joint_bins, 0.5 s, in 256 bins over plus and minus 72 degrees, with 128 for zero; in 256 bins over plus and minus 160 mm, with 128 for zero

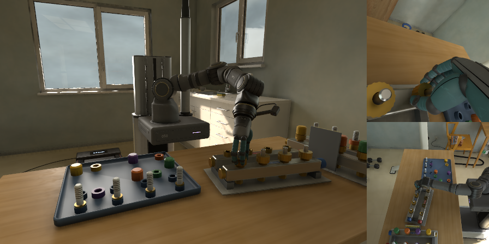R joints -56 73 -76 80 46 50 44, 605 35 84, 1 0 -100, 59 -80 0, 25, tips 19 20 104, 20 56 105, 3 59 106. Torso joints 573. Base. Camera 1050 -328 307, -90 39 -21, 39 92 0

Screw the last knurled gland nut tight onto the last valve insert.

128 128 128 128 128 128 128 90 131 110 133 130 139 131 127 142 133 128 128 128 128
